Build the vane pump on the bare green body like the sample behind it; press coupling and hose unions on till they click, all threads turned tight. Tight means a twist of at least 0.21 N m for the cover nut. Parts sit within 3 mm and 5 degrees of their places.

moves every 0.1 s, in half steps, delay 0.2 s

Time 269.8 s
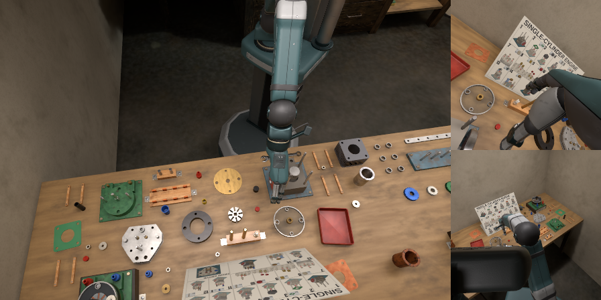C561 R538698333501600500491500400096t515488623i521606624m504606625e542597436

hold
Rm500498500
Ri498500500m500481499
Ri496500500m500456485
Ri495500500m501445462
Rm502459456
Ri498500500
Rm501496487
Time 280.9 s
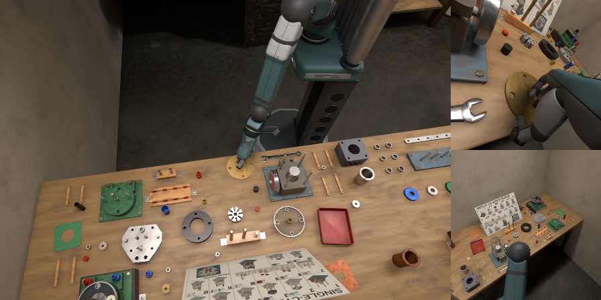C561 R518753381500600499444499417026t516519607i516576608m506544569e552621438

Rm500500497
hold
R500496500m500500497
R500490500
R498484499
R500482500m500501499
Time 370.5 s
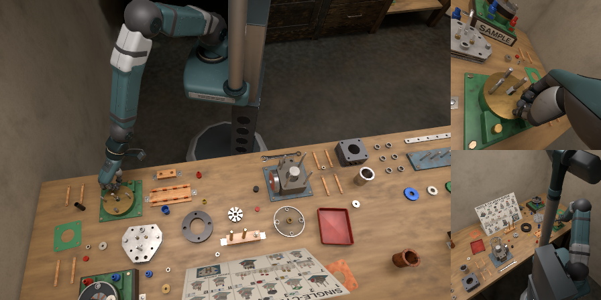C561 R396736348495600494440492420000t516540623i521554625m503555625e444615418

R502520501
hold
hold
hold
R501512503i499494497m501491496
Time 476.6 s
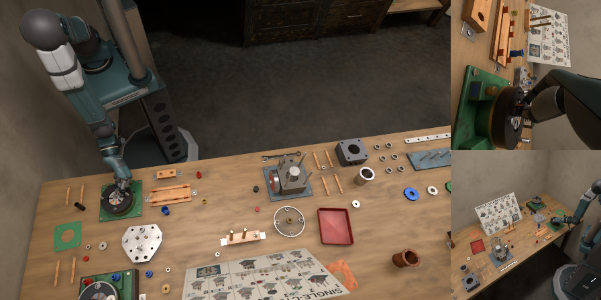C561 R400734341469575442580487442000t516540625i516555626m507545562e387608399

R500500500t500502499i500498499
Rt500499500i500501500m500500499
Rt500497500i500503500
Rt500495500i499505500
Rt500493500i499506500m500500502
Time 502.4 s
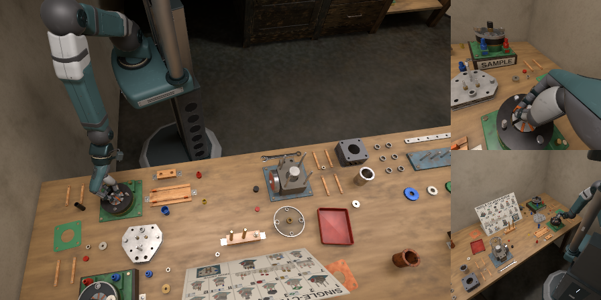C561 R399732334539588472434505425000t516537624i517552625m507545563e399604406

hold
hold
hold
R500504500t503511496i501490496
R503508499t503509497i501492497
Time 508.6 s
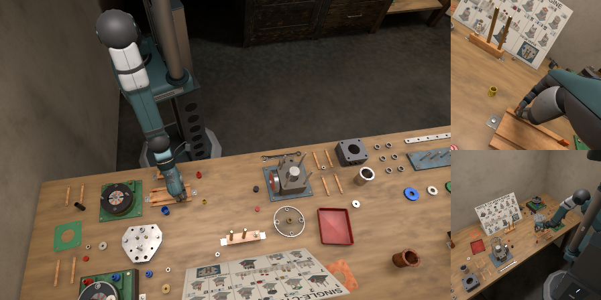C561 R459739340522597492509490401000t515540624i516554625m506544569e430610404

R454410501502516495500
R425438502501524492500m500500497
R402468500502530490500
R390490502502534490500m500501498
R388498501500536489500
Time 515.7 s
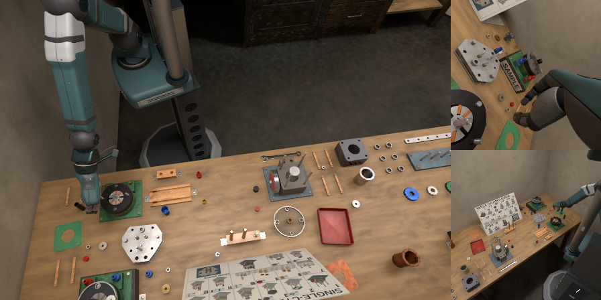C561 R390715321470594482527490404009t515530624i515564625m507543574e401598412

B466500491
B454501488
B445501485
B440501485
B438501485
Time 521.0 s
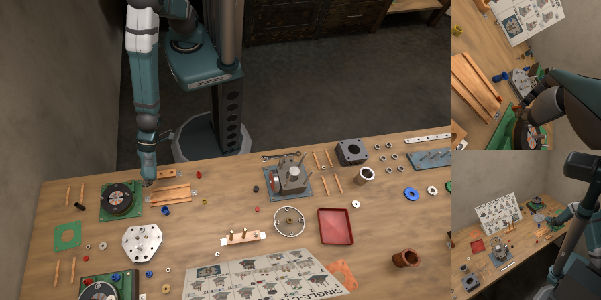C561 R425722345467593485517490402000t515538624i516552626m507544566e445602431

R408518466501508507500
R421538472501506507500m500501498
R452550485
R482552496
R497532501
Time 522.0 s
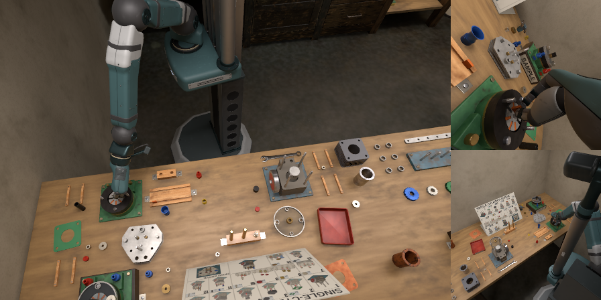C561 R403730337460591488512492401000t515538624i516552626m507545563e435614423

R502510501494502499500
R502514501
R501516498497500501500
hold
R500504500t503513496
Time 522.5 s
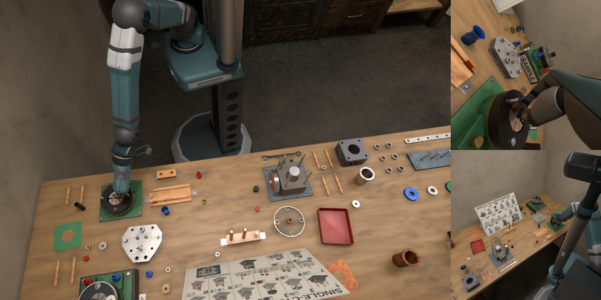C561 R403733337460591485511489401000t515538624i516552626m507545563e435616422

hold
hold
R497504501t503510497i502489496
R496508500t503508498i502491497
Rt502507498i501492497
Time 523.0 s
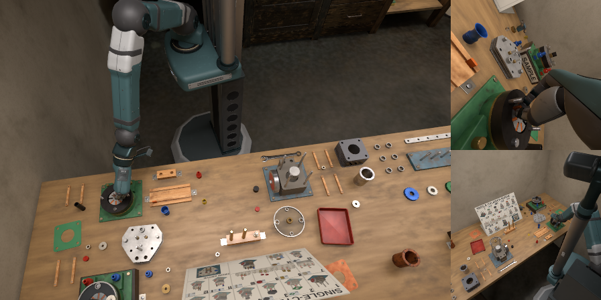C561 R403734337460590485511488401000t515538624i516552626m507545563e435616422

Rt502505499i501494498
Rt501501499i500498499
Rt500499500i500501500
Rt500496500i499502500
Rt500494500i499504499
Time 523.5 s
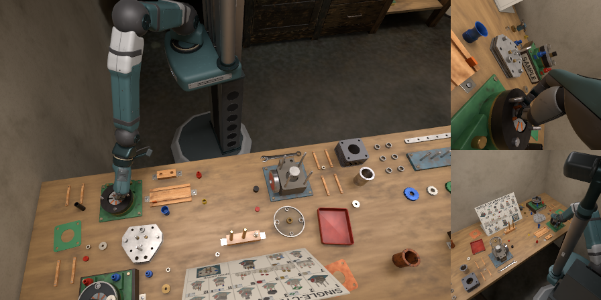C561 R402734337460590485511488401000t515538624i516554626m507545563e434617421

Rt500492501i499507499m500499505
Rt501491501m500499504
Rt501491502i499504500m500499508
R500498500t502489501i500503500
R502472501t502490501m499501504
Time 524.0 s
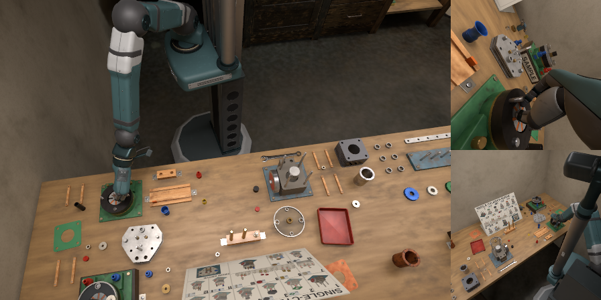C561 R402734337460590485511488401005t514533624i515561625m507544567e434617421

R508446501t501491501m499500502
R539440500501496498500t500500501m500500502
R571454498502490496500t499506500m500500502
R592474495503486497500m500500502
R597498497503484497500t499505499
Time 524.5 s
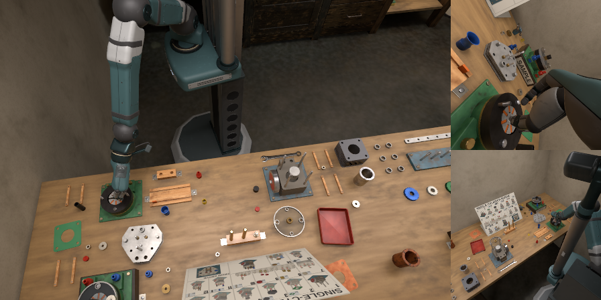C561 R406726337461591484512488401016t516523625i516563625m506543572e437611425

R584534498501486498500
R563566497501490498500
R541588496501494498500
R525590498501496498500
R514574502
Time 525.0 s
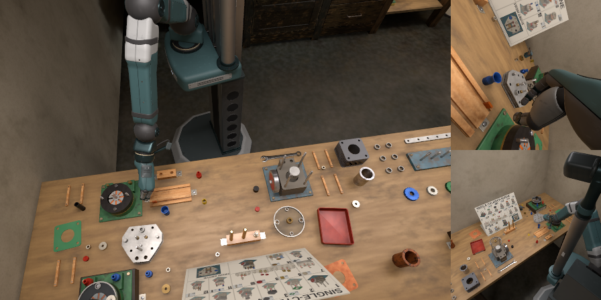C561 R427729336464592482523490403008t515530624i516564625m506543574e446611423

R506550501
R502524501
R502508501
hold
hold
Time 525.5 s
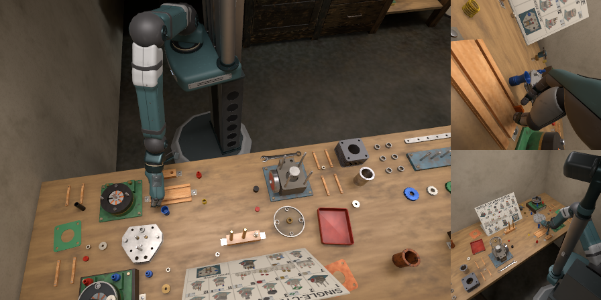C561 R431746336465592482525490404008t515530624i516564625m506543574e446622415

R498498499
R496498500t500503500i500496500
hold
Rt500503500i500496500
Rt500503500i500496500
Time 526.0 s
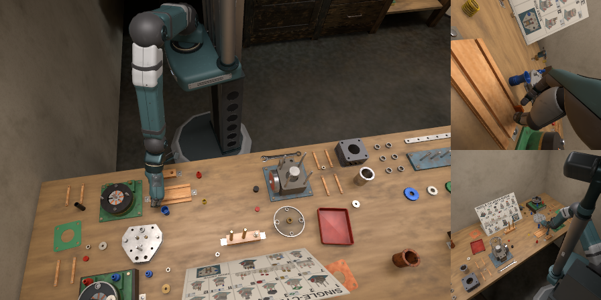C561 R430746336465592481525490404005t515532624i516561625m506543574e445622415

Rt500503500i500496500
Rt500503500i500496500
Rt500504500i501495500
Ri501495500
Rt500504500i501495500
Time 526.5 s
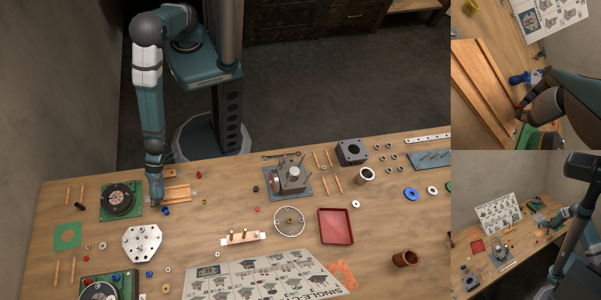C561 R430746336465592481525490404000t515536624i516555626m506543574e445622415

Rt500502499i500497498
R500500500t501507497i501492496m500500498
Rt501512495i502488494m500500497
R500494500m500500497
R500470500i502489496m500500497
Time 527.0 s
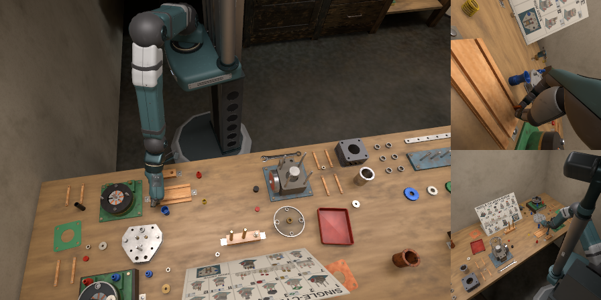C561 R430746336465592481525490404000t515538624i516553625m506543573e445622415

R500442500m500500497
R499418502m500500497
R499404502
R491398500500500500500t502511497m500500497
R478406499500502500500
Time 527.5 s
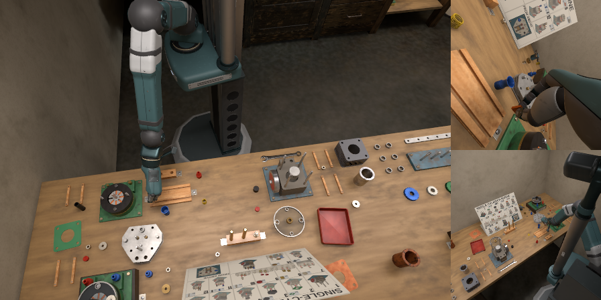C561 R430732336465592481525490404000t515538623i517553625m506543568e446615420

R450432500501506503500
R419462499500510504500m500500497
R402484500499510506500
R397496500500510509500
R396504502500510509500m500501498
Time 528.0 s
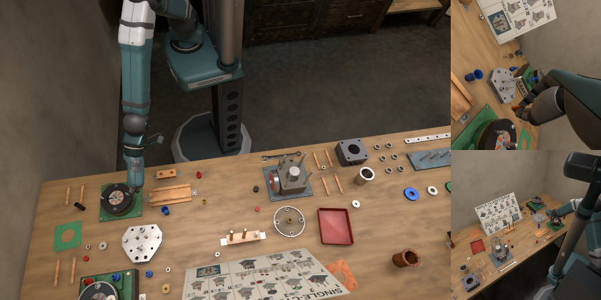C561 R415714335461591483519490402000t515538624i517553625m506544564e443604430

R402512500499510506500
R423542501500508504500
R452570501500506504500
R478572501
R493556501
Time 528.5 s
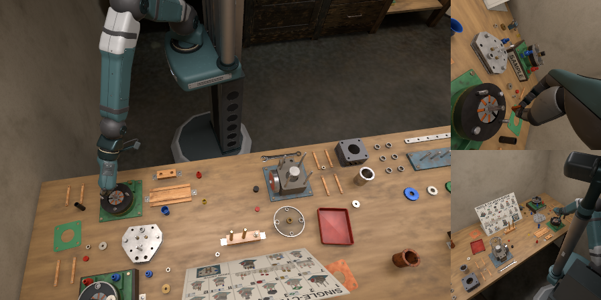C561 R394722336455589487512492401000t515539624i517553625m506545562e433612426

R499530502
hold
hold
R500500500500500500500
Rt503511496
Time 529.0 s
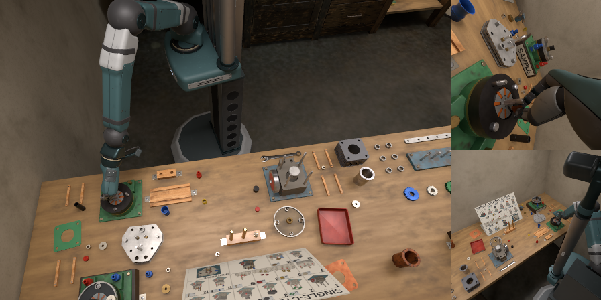C561 R393730336455588487512492401000t515539624i517553625m506545562e431617423

R502504501499502497500
R502508501500504496500
R502512501500504496500
R502514501
R502510501
hold
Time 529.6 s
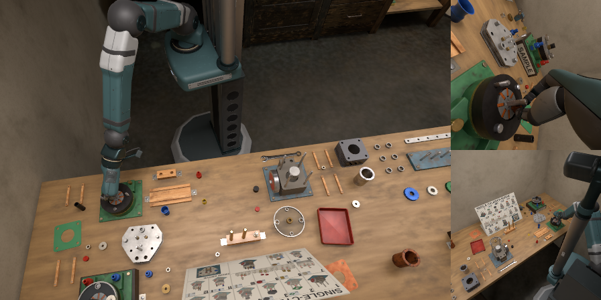C561 R393732336457589488509491401000t515539624i517553625m506545562e431618422

hold
R500502500
R497500501
R500500500
R503500497
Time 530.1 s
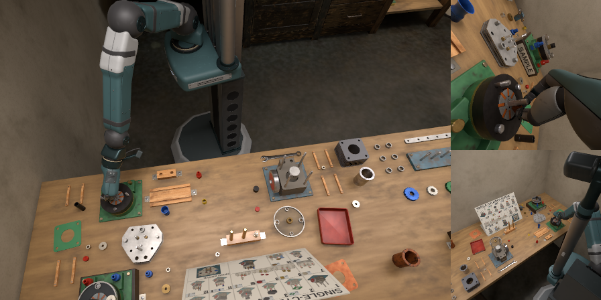C561 R393732336457589488509491401000t515539624i517553625m506545562e431618422

R504500500
R503500503
R500500504
R498500504
R499502502
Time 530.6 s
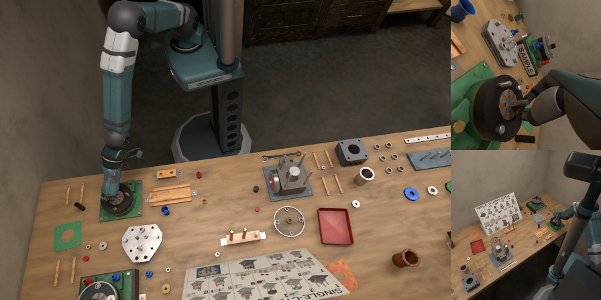C561 R393733336457589488510491401000t515539624i517553625m506545562e431618422

R500504500
hold
hold
R500500500
hold
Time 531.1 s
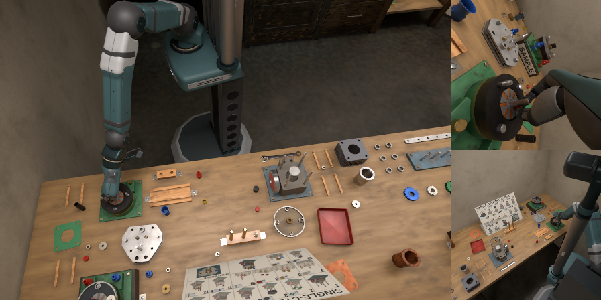C561 R393733336457589488509491401000t515539624i517553625m506545562e431618422

hold
R499504497t503509497i501491497
R497508497t504507498i501493498
R495506498t503506498i501494498
R492500499t503505498i501495498m500500501
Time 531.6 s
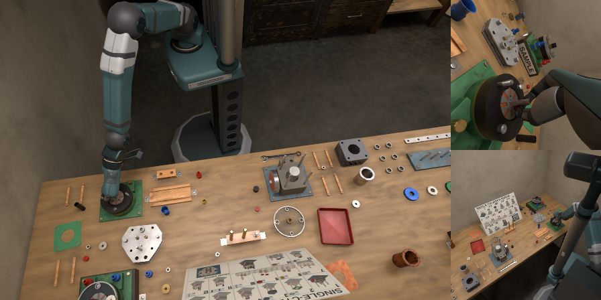C561 R393734336457589488509491401000t515538624i516553625m506545562e431619422

R496502498t503504499
R503502499i500496499m500500502
hold
Rt502503499i500497499
Rt501501499i500499499m500500499
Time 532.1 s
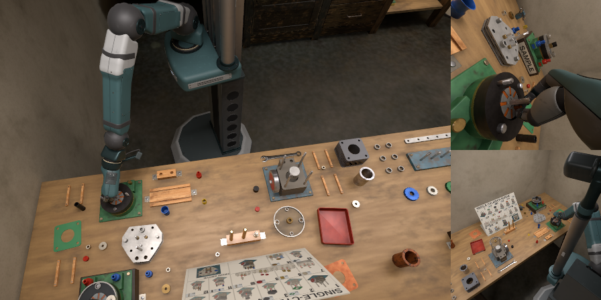C561 R392734335457589488509491401000t515538624i516554626m506545564e430620421

Rt500499500i500501500
Rt501497500i500503500
Rt501496501i500504500
Rt501496500
hold
